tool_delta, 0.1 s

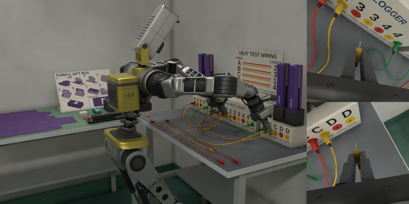R 529 499 1476, 49 87 9, 18 0 -98, 11. L 385 498 1778, 52 84 17, 63 -24 -74, 11. Base. Camera 1401, -1 23 97, 100 3 0

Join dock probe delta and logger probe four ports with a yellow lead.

R514508519508500486489 L495546522489496512489 B500500500
